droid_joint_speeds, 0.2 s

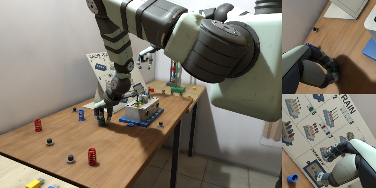R joints 121 23 46 69 31 -23 -59, 662 -152 191, 0 0 -100, 86 52 0, 34, tips 12 16 104, 20 63 105, 5 63 105, -8 34 55. L joints 119 18 28 112 37 28 6, 517 190 13, 1 0 -100, -98 -21 -1, 9, tips 13 -29 104, 19 -50 105, 5 -50 104, -8 -34 53. Torso joints 713. Base. Camera -137 584 350, 72 -64 -27, -66 -75 3

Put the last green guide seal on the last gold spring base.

[0.00, 0.00, 0.00, 0.00, 0.00, 0.00, 0.00, 0.58, 0.000, 0.000, 0.000, 0.000, 0.000, 0.000, 0.000, 0.000, 0.000, 0.000, 0.000, 0.000, 0.03, 0.00, 0.01, 0.02, 0.02, -0.02, 0.01, 0.94, 0.000, 0.000, 0.000, 0.000, 0.000, 0.000, 0.000, 0.000, 0.000, 0.000, 0.000, 0.000, 0.000, 0.000, 0.000, 0.00]
